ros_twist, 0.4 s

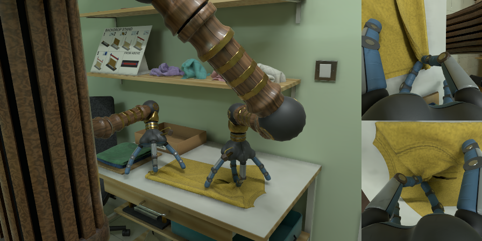R 573 -206 31, 0 0 -100, 68 73 0, 2, tips 0 -12 176, 124 0 173, 0 10 175, -128 0 171. L 470 142 37, -37 -38 -85, -60 -60 53, 1, tips 0 12 175, 124 0 173, 0 -9 174, -123 0 173. Base. Camera -436 -726 617, 75 59 -28, 61 -79 -4

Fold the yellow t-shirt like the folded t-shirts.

right_twist: {linear: {x: 0.002, y: 0.001, z: -0.004}, angular: {x: 0.00, y: 0.00, z: 0.00}}
right_gripper: {position: 0.023}
right_thumb: {thumb_x: 0.000, thumb_y: -0.017, thumb_z: 0.002}
right_index: {index_x: 0.023, index_y: 0.000, index_z: -0.019}
right_middle: {middle_x: 0.000, middle_y: 0.017, middle_z: 0.005}
right_ring: {ring_x: -0.007, ring_y: 0.000, ring_z: -0.008}
left_twist: {linear: {x: 0.007, y: 0.006, z: 0.002}, angular: {x: 0.00, y: 0.00, z: 0.00}}
left_gripper: {position: 0.026}
left_thumb: {thumb_x: 0.000, thumb_y: 0.018, thumb_z: 0.004}
left_index: {index_x: 0.027, index_y: 0.000, index_z: -0.021}
left_middle: {middle_x: 0.000, middle_y: -0.023, middle_z: 0.007}
left_ring: {ring_x: -0.035, ring_y: 0.000, ring_z: -0.027}
cmd_vel: {linear: {x: 0.000, y: 0.000}, angular: {z: 0.000}}
